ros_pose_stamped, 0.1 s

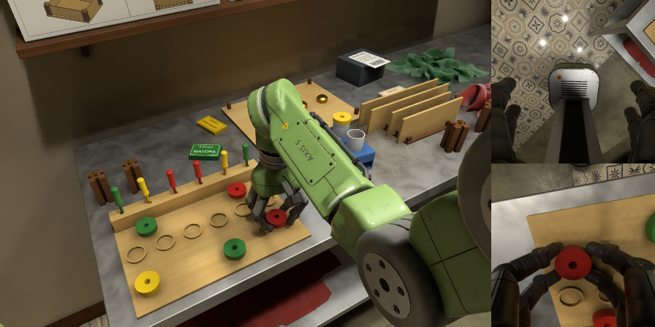R 332 -445 24, 0 0 -100, 74 67 0, 27, tips 18 -21 147, 18 22 147, -18 20 147, -18 -22 147. L 388 15 218, 0 0 -100, 0 -100 0, 126, tips 18 74 147, 18 -74 147, -18 -74 147, -18 74 147. Base. Camera 178 0 554, 34 -70 -63, -92 -39 -6
right_pose: {position: {x: 0.3322, y: -0.4451, z: 0.0241}, orientation: {x: 0.405, y: 0.914, z: -0.001, w: 0.002}}
right_gripper: {position: 0.0274}
right_thumb: {thumb_x: 0.0183, thumb_y: -0.0210, thumb_z: 0.1466}
right_index: {index_x: 0.0184, index_y: 0.0224, index_z: 0.1467}
right_middle: {middle_x: -0.0184, middle_y: 0.0204, middle_z: 0.1468}
right_ring: {ring_x: -0.0184, ring_y: -0.0219, ring_z: 0.1469}
left_pose: {position: {x: 0.3882, y: 0.0148, z: 0.2184}, orientation: {x: -1.000, y: 0.000, z: 0.001, w: 0.001}}
left_gripper: {position: 0.1261}
left_thumb: {thumb_x: 0.0184, thumb_y: 0.0740, thumb_z: 0.1466}
left_index: {index_x: 0.0184, index_y: -0.0741, index_z: 0.1465}
left_middle: {middle_x: -0.0184, middle_y: -0.0741, middle_z: 0.1465}
left_ring: {ring_x: -0.0184, ring_y: 0.0741, ring_z: 0.1465}
base: {forward: 0.0000, left: 0.0000, turn_left: 0.000}

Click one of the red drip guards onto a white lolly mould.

right_pose: {position: {x: 0.3323, y: -0.4464, z: 0.0362}, orientation: {x: 0.405, y: 0.914, z: 0.000, w: 0.001}}
right_gripper: {position: 0.0000}
right_thumb: {thumb_x: 0.0183, thumb_y: -0.0060, thumb_z: 0.1406}
right_index: {index_x: 0.0184, index_y: -0.0036, index_z: 0.1367}
right_middle: {middle_x: -0.0184, middle_y: -0.0006, middle_z: 0.1378}
right_ring: {ring_x: -0.0184, ring_y: 0.0021, ring_z: 0.1368}
left_pose: {position: {x: 0.3885, y: 0.0146, z: 0.2183}, orientation: {x: -1.000, y: 0.000, z: 0.001, w: 0.001}}
base: {forward: 0.0001, left: 0.0000, turn_left: 0.001}
